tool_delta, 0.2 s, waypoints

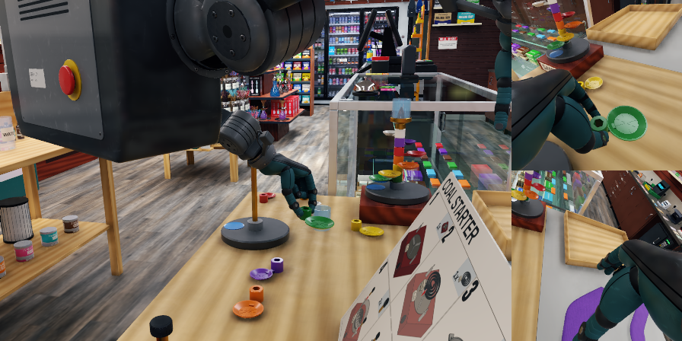R 371 98 658, 0 100 0, 70 0 71, 96, tips 15 -12 123, 21 106 124, 4 106 125, -13 107 122. L 100 333 946, 26 92 -31, -78 1 -63, 9, tips 15 -30 124, 15 -64 125, 7 -44 66, -10 -41 58. Base. Camera 437, -1 25 97, 100 2 0

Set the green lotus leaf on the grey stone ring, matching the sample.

R500500499 L510500476487500527491t501489497i502511497m500500498r500500500
